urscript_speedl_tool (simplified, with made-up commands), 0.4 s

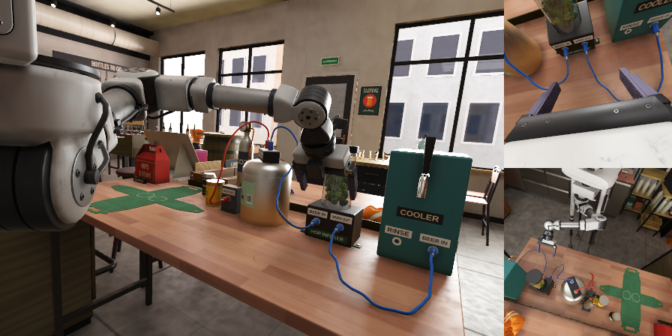R 188 135 644, 35 80 49, 82 0 -58, 110. Camera 327, 1 15 99, 100 -6 0

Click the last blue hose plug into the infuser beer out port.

halt
